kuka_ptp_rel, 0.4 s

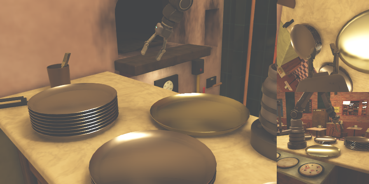R joints 0 30 125 -65 -11 -73, 446 35 221, 48 17 -86, -52 -74 -43, 44. Camera -152 772 420, 63 -70 -33, -75 -66 -5

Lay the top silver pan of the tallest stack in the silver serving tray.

PTP_REL {A1 -1.00, A2 10.39, A3 -11.42, A4 -18.66, A5 -9.61, A6 21.55}
GRIP(16.1)
